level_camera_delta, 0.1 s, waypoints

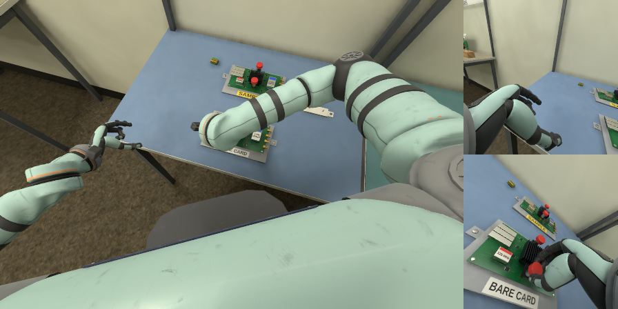R 25 546 297, 0 100 0, 56 0 83, 16, tips 12 26 104, 21 55 105, 5 54 104. L -267 479 259, 65 65 40, 53 0 -85, 42, tips 13 -2 104, 13 -77 105, 5 -36 62. Base. Head -14 63. Camera 609, 2 92 39, 100 -2 0

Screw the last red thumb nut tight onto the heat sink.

R500498502500519500485t504529486i498485495m499487494 L501500500500500500499t500501500i500500500m500500500 B500500500 E501498
